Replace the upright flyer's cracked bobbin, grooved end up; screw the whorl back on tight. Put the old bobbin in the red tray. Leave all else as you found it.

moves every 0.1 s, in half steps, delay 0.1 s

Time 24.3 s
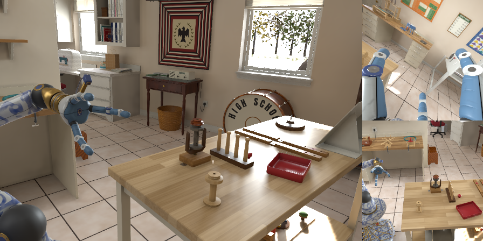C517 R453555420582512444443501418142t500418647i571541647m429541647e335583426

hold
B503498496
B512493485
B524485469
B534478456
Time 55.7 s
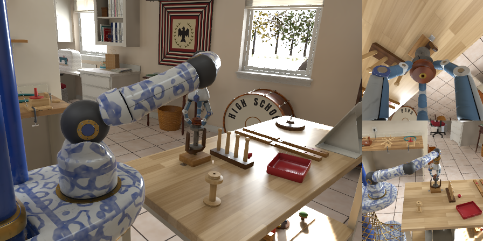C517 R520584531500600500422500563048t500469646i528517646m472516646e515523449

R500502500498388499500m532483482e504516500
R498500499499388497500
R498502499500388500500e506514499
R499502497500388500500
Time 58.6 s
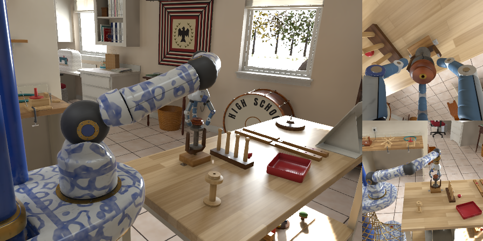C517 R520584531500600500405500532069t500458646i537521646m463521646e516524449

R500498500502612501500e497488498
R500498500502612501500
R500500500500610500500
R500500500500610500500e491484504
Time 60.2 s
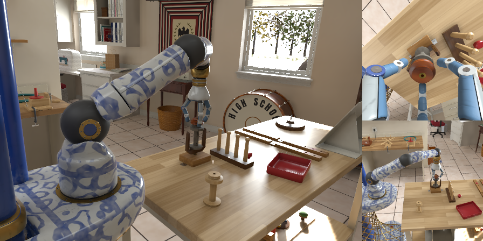C517 R520584531500600500588500453069t500458646i537521646m463521646e507510451

R498498499500612500500
R500498500500612500500e484486506
R500498500500602500500
R500500500500566500500
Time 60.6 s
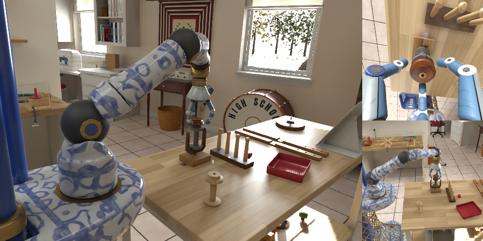C517 R520584531500600500527500404069t500458646i537521646m463521646e503506452

R500500500500526500500
hold
hold
R500500500500498500500t500502501i498499501m502499501
R500500500500496500500t500508501i493496501m507496501
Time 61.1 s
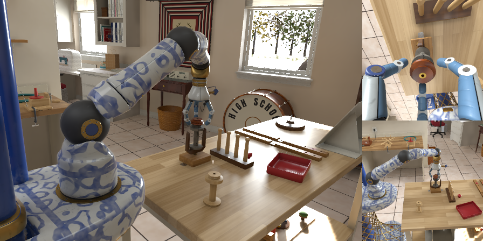C517 R520584531500600500508500400069t500458646i537521646m463521646e502505453

Rt500512500i490495500m510494500
R500498500500496500500t500512500i489494500m511494500
R498498499500496500500t500512500i489494500m511494500
R500500500500490500500t500506498i491495497m509495497
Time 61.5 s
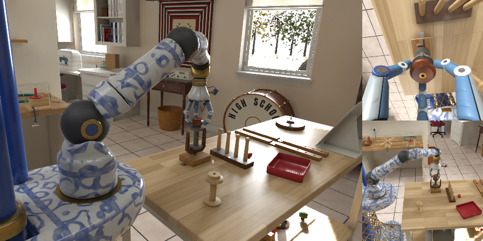C517 R520584531500600500510500401052t500467647i529517647m470517647e502505453

R501500498500454500500t500516493i479487490m522488490
R501502498500414500500t500526487i468481480m533482480e517514492
R500500500500394500500t500527487m534482480
R500498500500390500500t500526488e520518491
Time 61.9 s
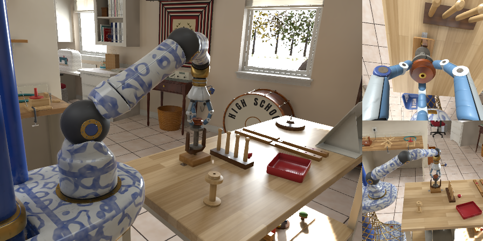C517 R520584531500600500541500409048t500468647i527516647m471515647e503506452

R501498498500388500500m533483481
R501498498500388500500i469481482e519520493
R501498498500388500500
R501498498500388500500
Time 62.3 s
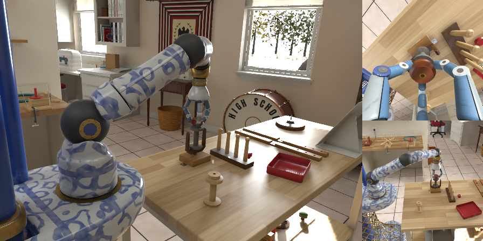C517 R520584531500600500594500466048t500469646i527516646m472515646e507510451

R501500498501390498500e516518494
R501500498500390500500
R501498498498388499500e514522497
R501500498498388499500
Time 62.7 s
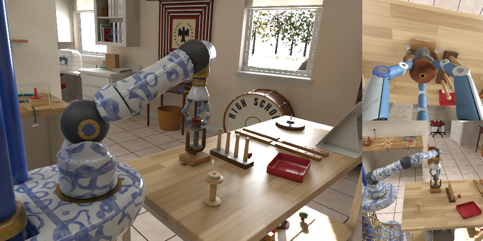C517 R520584531500600500590500543048t500468646i528515646m472516646e510514450

R501500498500388500500
R501500498500388500500e513520499
R500500500500388500500
R500500500498390499500
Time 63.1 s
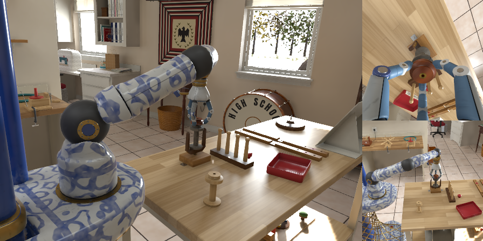C517 R520584531500600500540500592048t500469646i528516646m472516646e513518449

R500500500498390499500e507520500
R500500500500388500500
R501500498500388500500
R500500500500388500500e507516500
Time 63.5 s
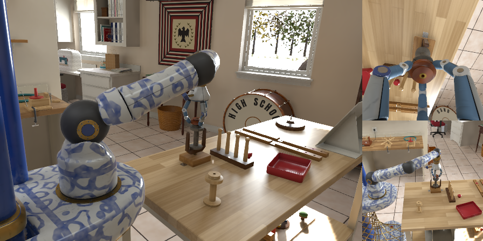C517 R520584531499600500453500589048t500469646i528516646m472516646e515522449

R500500500500388500500
R500500500500388500500e507520500
R498500499501390498500
R500500500501388498500
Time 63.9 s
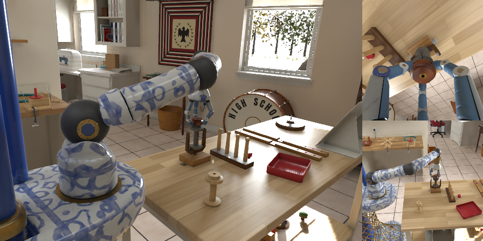C517 R520584531499600500404499528048t500469646i527516646m471516646e516525449

R499500497500388500500e504512500
R499500497498388499500
R499500497500388500500e506518502
R499500497500390500500
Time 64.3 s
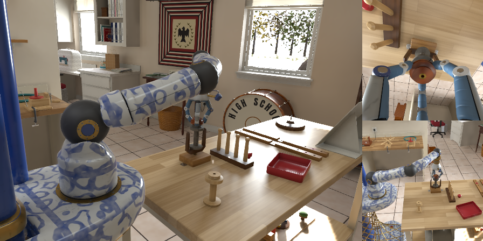C517 R520584531500600500409500459048t500469646i527516646m471515646e517527449

R499500497500388500500
R499500497500396500500e504512500
R499500497500432500500
hold
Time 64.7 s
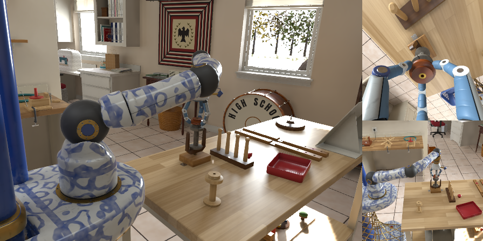C517 R520584531500600500474500404048t500468646i527516646m471515646e517530450

hold
hold
Rt500514495i483490493m518491493
R499500497500504500500t500501500i499500500m501500500
Rt500499500i501500500m499500500
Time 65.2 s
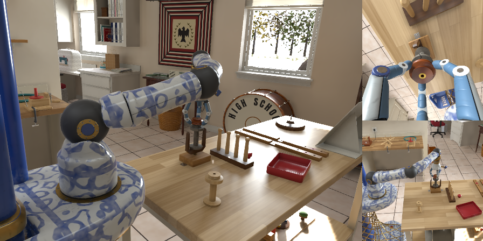C517 R520584531500600500485500401049t500467646i528515646m471515646e518531450

R501500498500504500500t500499500i501501500m499501500
R501502498500504500500t500499500i501501500m499501500
R500500500500512500500t500499500i502502500m498501500
R500500500500548500500t500492500i507505500m493505500
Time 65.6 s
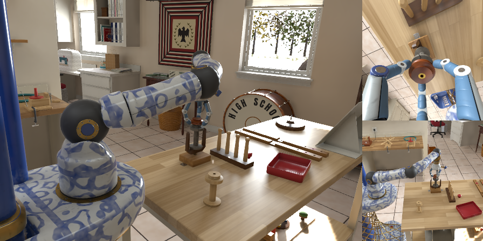C517 R520584531500600500482500402054t500464646i530516646m469516646e518531449

R500498500500588500500t500491500m494505500e497492501
R500498500500608500500t500493500
R500498500500612500500t500498500e496490500
R500498500500614500500t500501500
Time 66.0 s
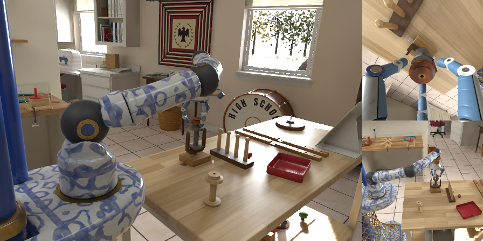C517 R520584531500600500436500423068t500457646i536521646m464520646e517529449

R500500500500614500500
R500498500500614500500e496488500
R500498500500612500500
R500500500502612501500
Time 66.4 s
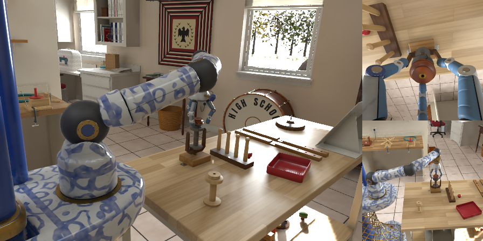C517 R520584531500600500400500505069t500457646i536521646m463521646e516526449

R500498500502612501500e497486498
R498498499500612500500
R500500500500614500500e494488501
R499498502500612500500
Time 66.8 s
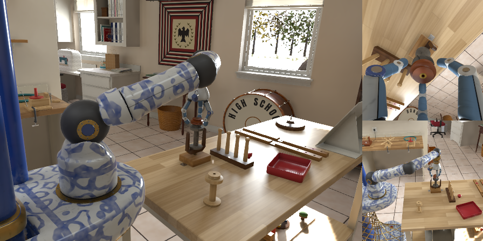C517 R520584531500600500434500576069t500457646i536521646m463521646e515523449

R500498500502606501500
R500498500500568500500
R500498500500526500500
hold
